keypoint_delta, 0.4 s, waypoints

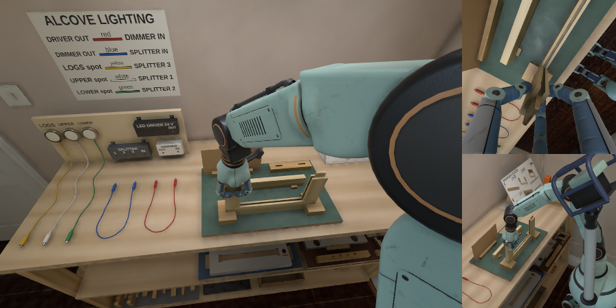R 6 503 362, 0 100 8, 10 8 -99, 19, tips 0 -22 147, 12 10 143, -11 10 144. Base. Camera 664, 0 69 72, 100 0 0

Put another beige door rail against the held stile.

R500494500498498523502502477t500491500i512504503m486506502 B499500500
